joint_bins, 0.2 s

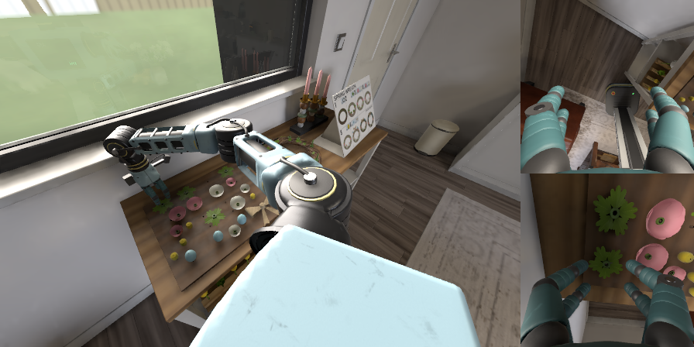R joints 76 42 -79 68 -100 88 42, 576 -297 78, -1 0 -100, -95 30 1, 50, tips 19 -33 131, 19 33 131, -19 33 131, -19 -33 131. L joints 112 36 -99 76 -74 98 -50, 543 199 283, 0 0 -100, 0 -100 0, 112, tips 19 66 131, 19 -66 131, -19 -66 131, -19 66 131. Torso joints 700. Base. Head -67 45. Camera 87 -75 582, 27 -65 -71, -92 -39 0

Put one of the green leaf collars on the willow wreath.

129 128 127 128 127 127 99 114 128 128 128 128 128 128 128 128 128 128 128 128 128 128 128 128 128 128 128 255 128 128 128 128 128 128 128 128 128 128 128 128 128 128 128 128 128 128
